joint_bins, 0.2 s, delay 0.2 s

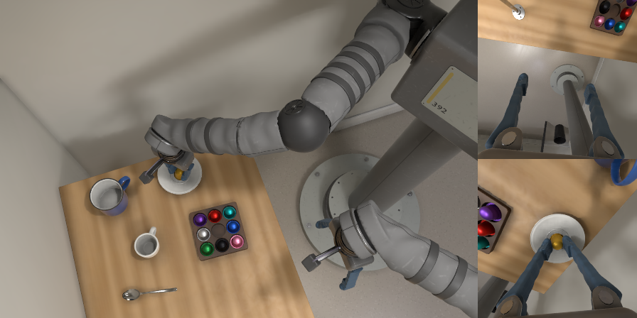R joints 100 -6 127 81 54 67 84, 545 -474 35, 0 0 -100, 20 -98 0, 24. L joints 96 14 -88 93 134 -114 87, 491 -24 229, 0 0 -100, -51 -86 0, 124. Camera 757 -86 1228, -27 -23 -94, -66 75 1

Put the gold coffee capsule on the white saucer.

128 128 128 128 128 128 128 79 128 128 128 128 128 128 128 255
